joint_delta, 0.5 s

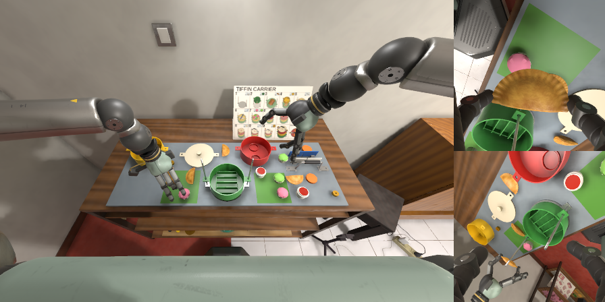R joints 126 59 -120 120 -50 22 -71, 505 -166 314, 16 50 -85, -62 -62 -48, 91, tips 0 -58 145, 23 102 129, 0 50 146, -23 102 129. L joints 106 54 -116 127 -66 2 5, 423 213 159, 2 -15 -99, 91 42 -5, 81, tips 0 51 145, 23 -91 139, 0 -47 147, -23 -91 139. Torso joints 799. Base. Head 0 52. Camera 130 -1 699, 61 0 -79, 0 -100 0

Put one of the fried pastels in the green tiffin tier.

R490499523593640355235466t500515499i500500500m500478500r500500500 L591538617509488645837485t500496500i500497498m500507500r500497498 B500500500 E501500
